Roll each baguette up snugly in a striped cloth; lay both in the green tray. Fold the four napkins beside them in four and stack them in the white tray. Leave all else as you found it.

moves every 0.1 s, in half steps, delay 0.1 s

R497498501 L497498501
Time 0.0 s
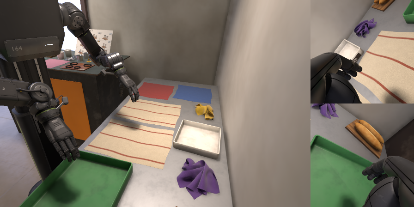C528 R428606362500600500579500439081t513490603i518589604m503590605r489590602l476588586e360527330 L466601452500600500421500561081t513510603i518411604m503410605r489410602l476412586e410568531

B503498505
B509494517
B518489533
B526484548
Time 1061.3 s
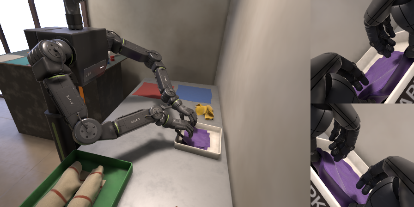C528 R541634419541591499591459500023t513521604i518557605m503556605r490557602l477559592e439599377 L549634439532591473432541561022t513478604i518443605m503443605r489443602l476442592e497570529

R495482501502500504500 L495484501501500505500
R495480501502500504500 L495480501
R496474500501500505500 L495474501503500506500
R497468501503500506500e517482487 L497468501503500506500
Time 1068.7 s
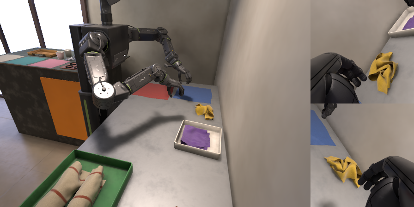C528 R533607477522597506595477523039t513514604i518565605m503566605r489566602l477568592e446582418 L555608528519595477434530569040t513487604i518434605m503434605r489434602l477433592e512543622

R547516527507478481500 L576524477475530479500
R547520527507478481500 L572528473474528480500
R547522527507480481500 L569532469474528480500
R545524526506480482500 L567538465473526482500
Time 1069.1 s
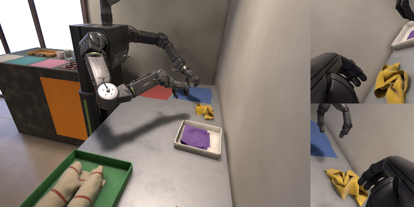C528 R542610482531594512588467534039t513514604i518565605m503566605r489566602l477568592e449584421 L568612523524589461451546574040t513487604i518434605m503434605r489434602l477433592e513553618

R545526526507480483500 L564540463472526484500
R543528525509480484500 L560544461471526485500
R541526524509480484500 L556542461471524485500
R536524521508482486500 L546540465475522488500
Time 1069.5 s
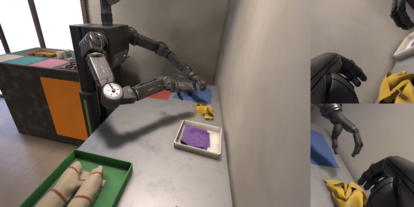C528 R550615487538590520580457542039t513514604i518565605m503566605r489566602l477568592e453585424 L579619517524579444467561572040t513487604i518434605m503434605r489434602l477433592e513568608

R530520516505486487500 L539532470478518490500
R522514510503490490500 L528524477483512493500
R515508506 L517514482490508494500
R506504506502496497500 L506508490495504497500
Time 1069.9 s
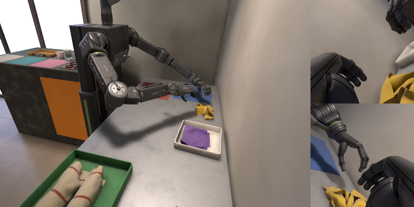C528 R555618489541587526574451547039t513514604i518565605m503566605r489566602l477568592e458584426 L586624511521571432478571567040t513487604i518434605m503434605r489434602l477433592e515577589

hold
hold
hold
hold
hold
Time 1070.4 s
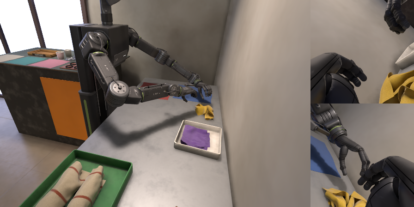C528 R556618490542586527572450547039t513514604i518565605m503566605r489566602l477568592e459583426 L587625510521569431480572566040t513487604i518434605m503434605r489434602l477433592e515578583

hold
L496496502
R496498502
L495496501
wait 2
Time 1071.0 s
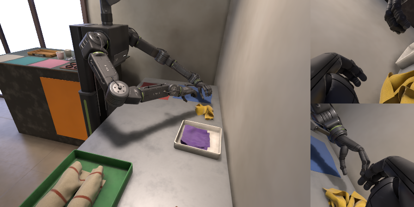C528 R556618490542586527572450547039t513514604i518565605m503566605r489566602l477568592e459583426 L587625510521569431480572566040t513487604i518434605m503434605r489434602l477433592e515578583

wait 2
L497496501e500506500
R497496501e505506496 Le501510510
Re506512494 Le502516520
Re506518494 Le505518526
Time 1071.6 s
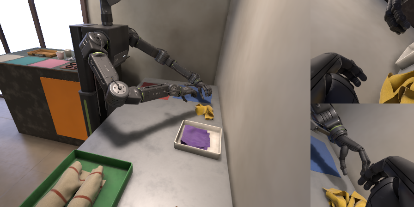C528 R556618490542586527572450547039t513514604i518565605m503566605r489566602l477568592e459584426 L587625510521570431479572566040t513487604i518434605m503434605r489434602l477433592e515579584

Re507526492 Le506522529
Re507528492 Le506524529
Re507530492 Le507526527
Re509528493 Le505524524
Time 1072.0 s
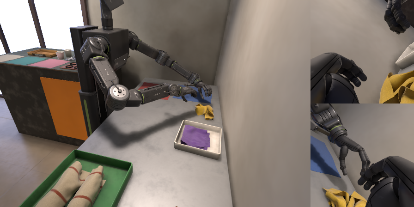C528 R556618490542587527572450547039t513514604i518565605m503566605r489566602l477568592e459588425 L587625510521570431480572567040t513487604i518434605m503434605r489434602l477433592e516582590

R497500501e508524495 Le505520519
Re506518497
L497500501
hold
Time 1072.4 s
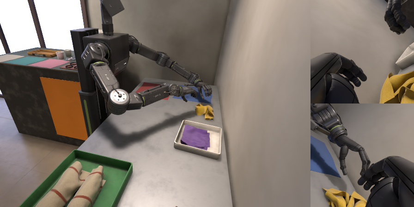C528 R556618490542587527572450547039t513514604i518565605m503566605r489566602l477568592e460593424 L587624510521570431479572567040t513487604i518434605m503434605r489434602l477433592e516586594

L496498500
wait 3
L498502499500498500500t500496500i500504500m500504500r500504500l500503500
L498504496t500493499i500503500m500501500
L498510492500494500500t500498500i500501500m500501500r500502500l499500500
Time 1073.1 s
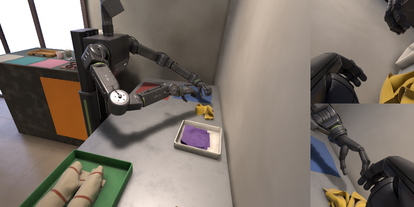C528 R556618490542586527572450547039t513514604i518565605m503566605r489566602l477568592e460593423 L586625510521569431479572566039t513486604i518435605m503435605r489435602l477433592e516586595

L497514489500492500500t500497500i500501500m500501500r500501500l500501500
L497520485502488501500t501489498i499506499m500504499l500501500
L498524480503488499500t500499500i500501500m500501500
L499526478503486499500t500504501i500500501m500501501
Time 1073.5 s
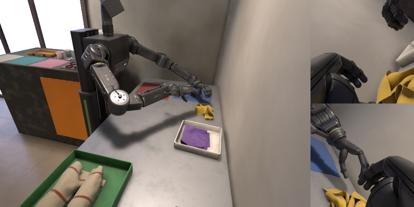C528 R556618490542586527572450547039t513514604i518565605m503566605r489566602l477568592e460593424 L587627509524570432476572566029t513479604i518438605m503438605r489438602l477435592e516588594

L498528476503486499500m500500501
L500526477500488500500
L502522478500492500500
L502516478500494500500
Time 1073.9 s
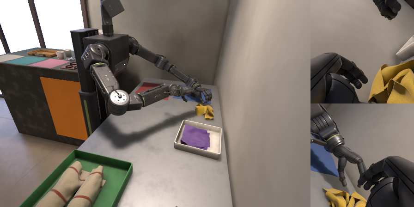C528 R556618490542586527572450547039t513514604i518565605m503566605r489566602l477568592e460593424 L587632505529571435472571565032t513483605i518438606m503438606r489438602l477436592e514591591

L503510479
L503506479
L505504480
L504500481
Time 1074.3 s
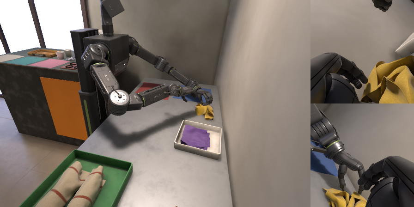C528 R556618490542586527572450547039t513514604i518565605m503566605r489566602l477568592e460593424 L588634501530571436470571564032t513483605i518438606m503438606r489438602l477436592e514593586

L504498486
L502498489
L501498494
hold
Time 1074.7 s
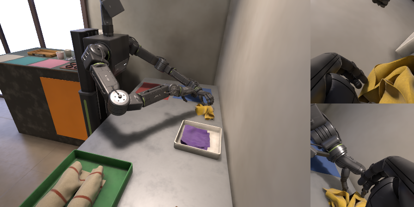C528 R556618490542586527572450547039t513514604i518565605m503566605r489566602l477568592e460593424 L589635498530571436470571564032t513483605i518438606m503438606r489438602l477436592e515593582

hold
hold
hold
Lt500494500i500507500m500506500r500506500l500504500
hold
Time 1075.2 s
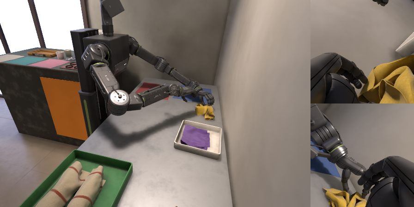C528 R556618490542586527572450547039t513514604i518565605m503566605r489566602l477568592e460593424 L589635498530571436470571564032t513483605i518439606m503439606r489438602l477436592e515593581

Lt500494500i500507500m500506500r500506500l500504500
Lt500495500i500507500m500506500r500506500l500504500
Lt500495500i500507500m500506500r500506500l500505500
Lt500495499i500508499m500506499r500506500l500505500
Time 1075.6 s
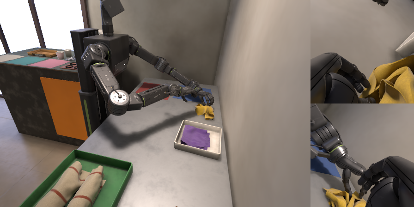C528 R556618490542586527572450547039t513514604i518565605m503566605r489566602l477568592e460593423 L589635498530571436470571564015t513475605i518448606m503447606r489447602l477442592e515593581

Lt500495499i500508499m500506499r500506500l500505500
Lt500495500i500507500m500505500r500506500l500506500
Li500505499m500505500r500506500l500506500
Lt500496500i500505499m500505500r500506500l500506500
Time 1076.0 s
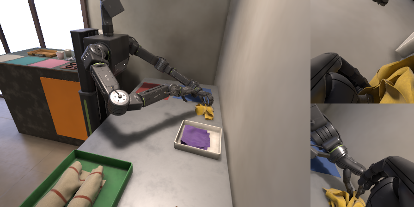C528 R556618490542586527572450547039t513514604i518565605m503566605r489566602l477568592e460593424 L589635498530571436470571564002t513470604i518457606m503454605r489454603l477449592e515593581

Lt500495500i500505499m500505500r500506499l500506500
Lt500494500m500505500r500505499l500506500
Lt500495499i499502499m500502499l500507499
Lt501486495i498507497m501505497
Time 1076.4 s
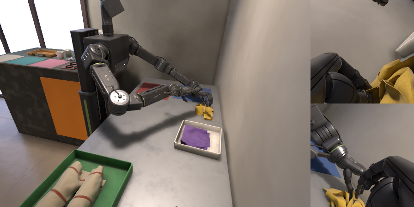C528 R556618490542586527572450547039t513514604i518565605m503566605r489566602l477568592e460593424 L589635498530571436470571564000t513470606i519458605m503458606r489461602l477456592e515593581

Lt502477491i498512495m501507497
Lt503471487i498516493m501509496
hold
L497496501
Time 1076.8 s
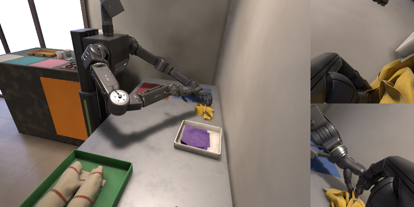C528 R556618490542586527572450547039t513514604i518565605m503566605r489566602l477568592e460593424 L589635498530571436470571564000t513470606i518459605m505458607r489462602l477460591e515593581

hold
L498496499
hold
L498496499
hold
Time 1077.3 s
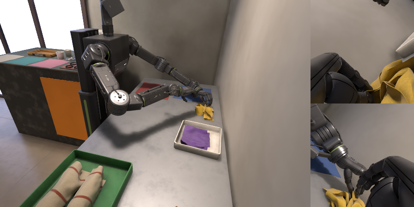C528 R556618490542586527572450547039t513514604i518565605m503566605r489566602l477568592e460593424 L589634498530571436470571564000t513470606i518459605m505458607r489462602l477460591e515593581

L497494501
hold
hold
L500496500
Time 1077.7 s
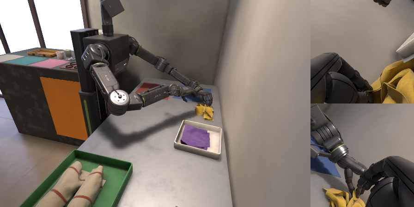C528 R556618490542586527572450547039t513514604i518565605m503566605r489566602l477568592e460593424 L590634497530571436470571564000t513470606i518459605m505458607r489462602l477460591e515593581

hold
hold
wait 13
L497496501
L498492503
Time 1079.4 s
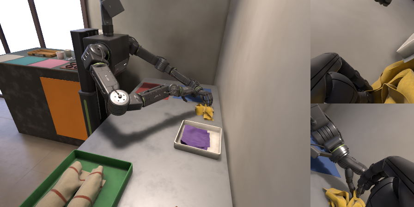C528 R556618490542586527572450547039t513514604i518565605m503566605r489566602l477568592e460593424 L590634497530571436470571564000t513470606i518459605m505458607r489462602l477460591e515592580

L499488506502498501500
L500484507503498502500
L501480510503496502500
L503476511505496503500
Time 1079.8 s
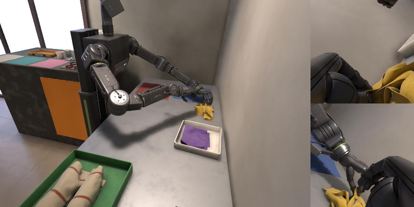C528 R556618490542586527572450547039t513514604i518565605m503566605r489566602l477568592e460593424 L590632498530572437469570564000t513470606i518459605m505458607r489462602l477460591e515591582

L504474514506496501500
L505470515506496501500
L505470515505494503500
L504472514505494503500
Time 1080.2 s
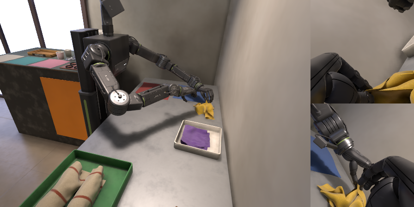C528 R556618490542586528572450547039t513514604i518565605m503566605r489566602l477568592e460593423 L591628500531574440466567566000t513470606i518459605m505458607r489462602l477460591e517588586

L503476511505496503500
L501480510503498502500
L502484508503498502500
L500488504
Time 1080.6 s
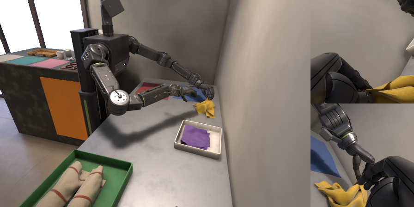C528 R556618490542586527572450547039t513514604i518565605m503566605r489566602l477568592e460593423 L592625502531576443464565567000t513470606i518459605m505458607r489462602l477460591e518584589

hold
hold
hold
hold
Li499495501
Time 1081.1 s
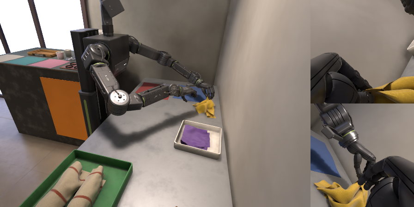C528 R556618490542586527572450547039t513514604i518565605m503566605r489566602l477568592e460593424 L592624503531577444463564567000t513470606i518459605m505458607r489462602l477460591e519582590

hold
Li499495501
Li499495501
Li500495500
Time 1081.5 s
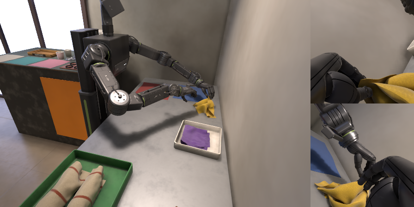C528 R556618490542586527572450547039t513514604i518565605m503566605r489566602l477568592e460593424 L592624503531577444463564567000t516458602i518446608m505461605r489462602l477460591e519582590

Li500495500
Li500495500
Li500495500
Li500495500
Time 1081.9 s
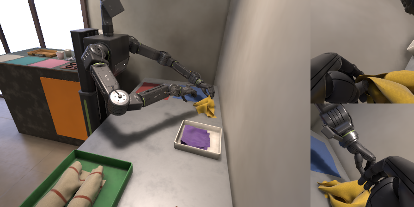C528 R556618490542586527572450547039t513514604i518565605m503566605r489566602l477568592e460593423 L592624503531577444463564567000t518449598i518436608m504464603r489462602l477460591e519582590

Li500496499
Li500497499
hold
Li500503499
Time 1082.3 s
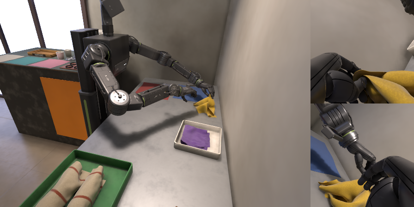C528 R556618490542586527572450547039t513514604i518565605m503566605r489566602l477568592e460593424 L592624503531577444463564567000t518445596i518430607m504464603r489462602l477460591e519582590

Li500505499
Li500505499
Li500506499
Li500506499
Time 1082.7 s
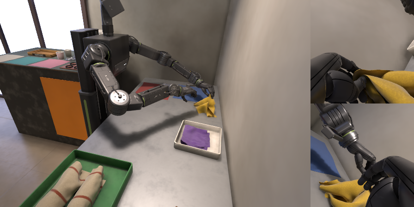C528 R556618490542586527572450547039t513514604i518565605m503566605r489566602l477568592e460593423 L592624503531577444463564567000t518444595i518433606m504464603r489462602l477460591e519582590

Li500506499
Li500506499
hold
L498496503
L498494503502500501500
L498490503503500502500
L498488503505500503500
L499484506507500504500
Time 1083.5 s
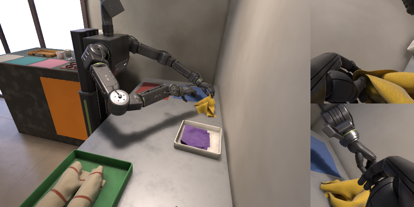C528 R556618490542586527572450547039t513514604i518565605m503566605r489566602l477568592e460593423 L593623503531577445462563568000t518444595i518435606m504464603r489462602l477460591e519581591

L499478509510500506500
L498474511513500505500
L500470512515500506500
L499470513514500508500
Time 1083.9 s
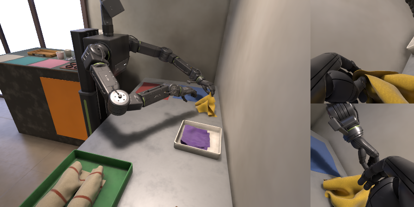C528 R556618490542586527572450547039t513514604i518565605m503566605r489566602l477568592e460593424 L593620504528581449461558571000t518444595i518435606m504464603r489462602l477460591e521575592

L501470514514500508500
L499474513512500507500
L500476512510500506500
L499480509509500505500
